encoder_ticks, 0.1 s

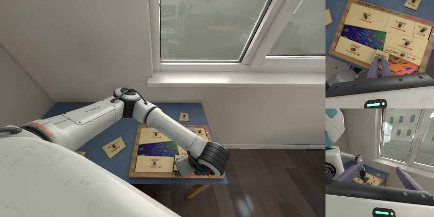R joints 88 133 -67 110 -3 80 -64, 254 -394 523, 58 80 -13, 80 -59 -8, 128. L joints 69 8 -99 108 -121 104 154, 347 41 55, 20 28 -94, 80 -60 0, 12. Torso joints 396. Base. Head 26 46. Camera 142 35 587, 62 31 -72, 44 -90 0
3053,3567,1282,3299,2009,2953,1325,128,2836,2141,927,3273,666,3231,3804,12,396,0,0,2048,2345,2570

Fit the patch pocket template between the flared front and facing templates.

3053,3567,1282,3299,2009,2953,1325,128,2823,2142,913,3262,649,3216,3802,0,396,0,0,2048,2343,2569
